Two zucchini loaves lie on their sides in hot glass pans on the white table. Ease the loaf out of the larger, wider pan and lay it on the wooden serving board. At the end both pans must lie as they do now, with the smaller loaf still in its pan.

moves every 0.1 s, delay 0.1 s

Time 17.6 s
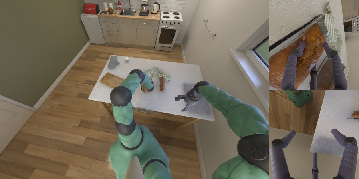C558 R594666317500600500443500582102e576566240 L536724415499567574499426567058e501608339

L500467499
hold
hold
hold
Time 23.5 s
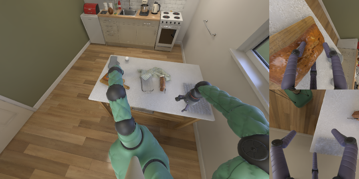C558 R595666316500600500443500582102e577566240 L420721437434567535441425532056e465617353

L501504498
hold
hold
hold
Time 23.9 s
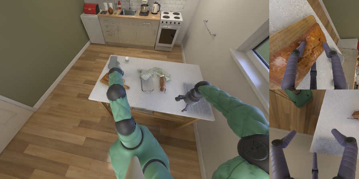C558 R595666317500600500443500582102e577566240 L420723438434567535441425532056e465620354

hold
L500498498500500500538
hold
hold
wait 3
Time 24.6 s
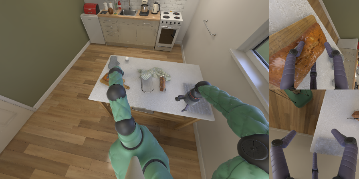C558 R595666317500600500443500582102e577566240 L420723438434567535441425532071e465620354

hold
hold
L500497498
L501492497
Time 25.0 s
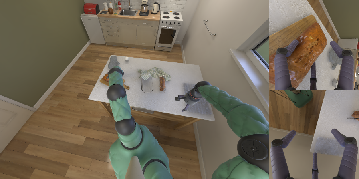C558 R595666317500600500443500582102e577566240 L420723438434567535441425532094e465620354

L504485496
L508474494500501499500
L514465492500501498495
L524464489501503496500
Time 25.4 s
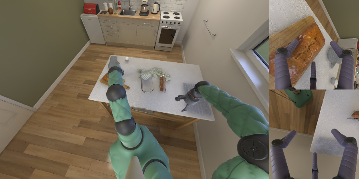C558 R595666317500600500443500582102e577566240 L422719437435567535441426532094e466616353

L536468486501506494487
L549478482501509490500
L558484479501511488485
L564489477501513486500
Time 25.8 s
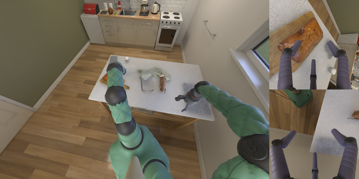C558 R595666317500600500443500582102e577566240 L434709433443571541438430535079e468603347

L566491477502514485490
L567492477502514484500
L568493476502514484491
L568495476501514484500
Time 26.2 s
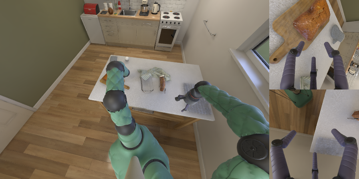C558 R595666317500600500443500582102e577566240 L456706426462578550434439544062e471593339

L568498475501514485490
L567503474502514485500
L568506473502514484490
L567508473502514484500
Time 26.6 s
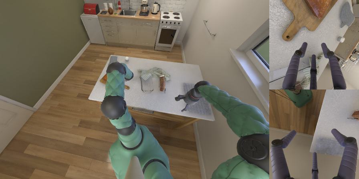C558 R595666317500600500443500582102e577566241 L478706418484581556432450553044e474588330

L567509473502515484490
L566510473502515485500
L563510474501514485494
L549508480501510489500
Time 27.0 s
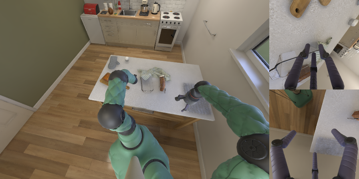C558 R595666317500600500443500582102e577566241 L500709410507581559434460563027e477593321

L532506487501507492500
L520505493501504495500
L514505496501503496500
L512505497501503497500
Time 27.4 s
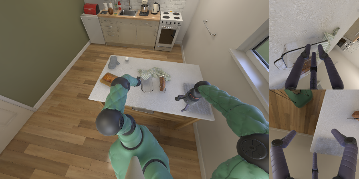C557 R595666317500600500443500582102e577566241 L511712406519579558436465568025e480599314

L512505496501503497500
Re501501501 L510506497e503505509
L508508499e503505511
L505506501e503502512
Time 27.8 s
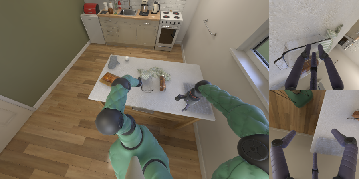C558 R595665317500600500443500582102e576566240 L515713405522579557437467570025e480600314

L504509500e503507510
Le502505506
hold
hold
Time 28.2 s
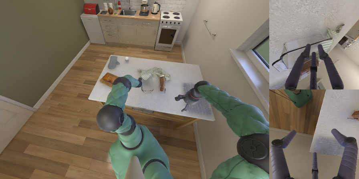C558 R595666317500600500443500582102e577566241 L516716406522579558437467570025e481602317

hold
L500502500
L502506503
L504513507
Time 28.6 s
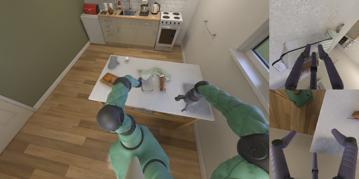C557 R595666317500600500443500582102e577566241 L516717406523578558437467570025e481602317

L506518512
L507523515
L507524517500499499500
L506521515
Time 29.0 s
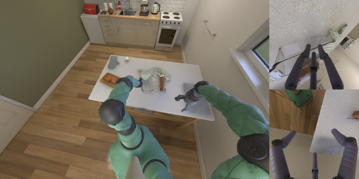C558 R595666317500600500443500582102e577566241 L518723411523579558437467570025e483608321

L505517512
L503511508
L502507505
hold
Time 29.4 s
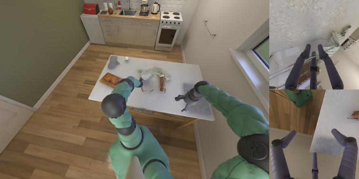C558 R595666317500600500443500582102e577566240 L520730415523579557436468570025e485615325

hold
hold
L500498499500500500475
hold
hold
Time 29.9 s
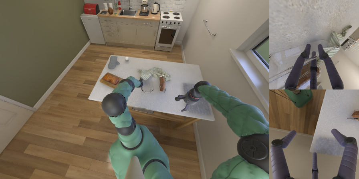C558 R595666317500600500443500582102e577566241 L520730416523578558436467569025e485617326

hold
L499498498
hold
hold
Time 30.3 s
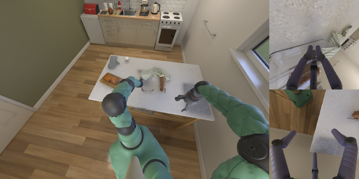C558 R595666317500600500443500582102e577566241 L521730416523579558436468570012e486617326

hold
hold
hold
L496498498
hold
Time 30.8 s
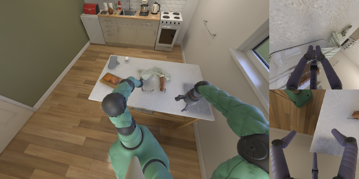C558 R595666317500600500443500582102e577566241 L521730416523578558436468569011e485617326

hold
hold
hold
hold
L499496499500501503500
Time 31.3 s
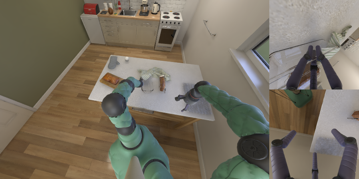C558 R595666317500600500443500582102e577566240 L520730416523578558436468569011e485617325

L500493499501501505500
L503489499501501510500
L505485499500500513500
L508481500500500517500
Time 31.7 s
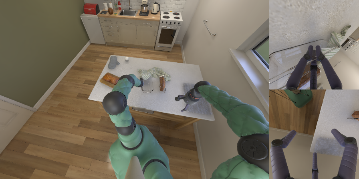C558 R595666317500600500443500582102e577566241 L521729416520579558438465570011e486611332

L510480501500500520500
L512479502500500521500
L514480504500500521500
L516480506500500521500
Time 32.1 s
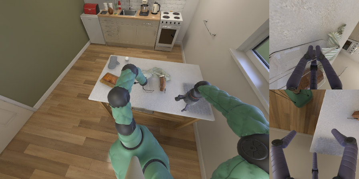C558 R595666317500600500443500582102e577566240 L524724416502582557447452570011e492601343

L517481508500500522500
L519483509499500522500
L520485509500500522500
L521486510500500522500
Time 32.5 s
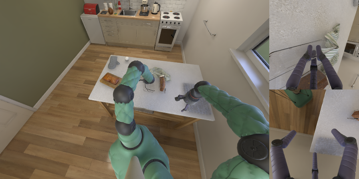C558 R595666317500600500443500582102e577566240 L529719419481580557461441570014e502599347

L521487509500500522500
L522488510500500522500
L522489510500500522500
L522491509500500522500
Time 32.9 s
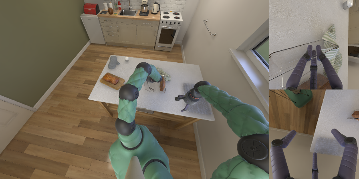C558 R594666317500600500443500582102e576566240 L535715422462573556477433571014e514605349

L522493509500500522500
L521495508500500521500
L520497507500501519500
L517498507500501517500
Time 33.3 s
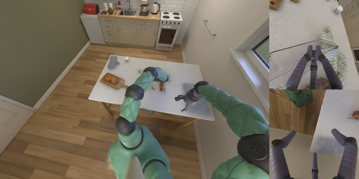C558 R594666317500600500443500582102e576566240 L543713426444562556494430571012e526616350

L515499506500501515500
L512499505500501512500
L508499503500501509500
L505499502
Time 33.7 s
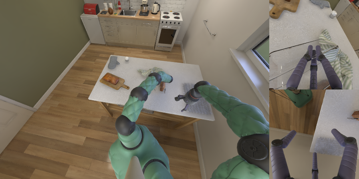C558 R594666317500600500443500582102e576565240 L548713428434550556507430571011e534628349

hold
hold
hold
hold
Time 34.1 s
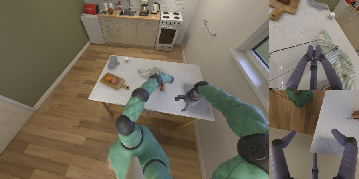C558 R594666317500600500443500582102e576566241 L550713429432548556510431571011e536632349

hold
hold
hold
hold
hold
L499499499500500501520
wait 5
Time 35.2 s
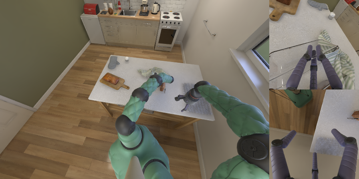C558 R594666317500600500443500582102e576566241 L550713429432548556510431571019e536632349

L499497499501500500500
hold
L501496497
L505494494
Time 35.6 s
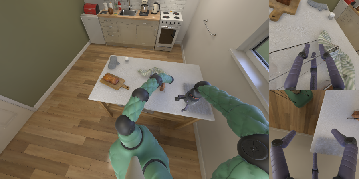C558 R594666317500600500443500582102e576565240 L550713429432547556511431571032e536632349

L511490489
L519484483
L523476479500500500523
L523468478
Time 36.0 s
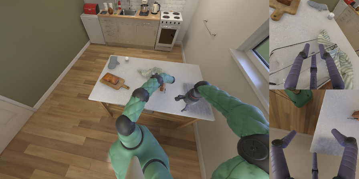C558 R594666317500600500443500582102e576565240 L552711427432547556511430571032e538631347

L520459481500500500540
L515452485500500500540
L510452489500500500540
L506459492500500500540
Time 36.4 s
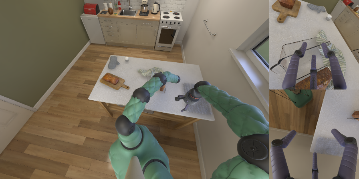C558 R594666317500600500443500582102e576565240 L559701421432547557511430571048e540622344

L503471495500499500525
L502483497
hold
L500496498
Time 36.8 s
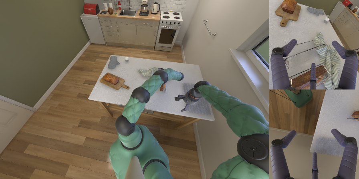C558 R594666317500600500443500582102e576566241 L562689419432547556511430571102e540615342

hold
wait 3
L500498498
L501498498
hold
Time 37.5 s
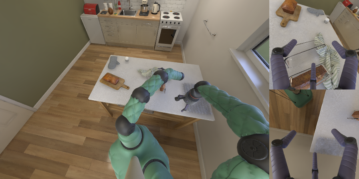C558 R594666317500600500443500582102e576566240 L562688419432547556510430571102e540614342

hold
hold
hold
hold
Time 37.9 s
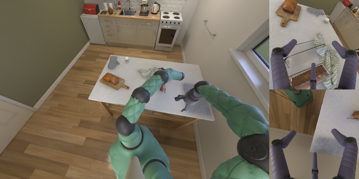C558 R594666317500600500443500582102e576566240 L562688419432547556510430571102e540615342

hold
hold
hold
hold
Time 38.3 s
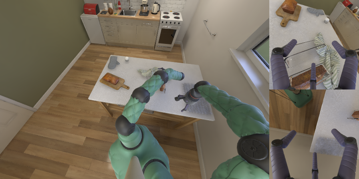C558 R594666317500600500443500582102e576566240 L562688419432547556510430571102e540615342

hold
hold
hold
hold
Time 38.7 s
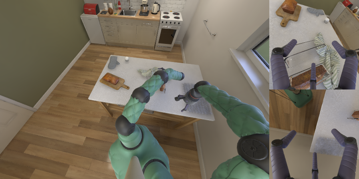C558 R594666317500600500443500582102e576566240 L562688419432547556510430571102e540615342

done
